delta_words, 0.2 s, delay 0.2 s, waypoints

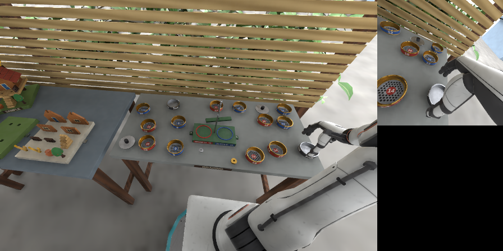R 634 660 423, -9 99 4, 36 0 93, 122, tips 21 -5 177, 33 138 178, 9 138 178, -14 57 94, -30 55 85. Base. Camera 736, 0 77 63, 100 0 0

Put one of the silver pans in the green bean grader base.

R right 24 near 16 open 1t500500500i500500500m500500500r500500500l500500500 B500500500
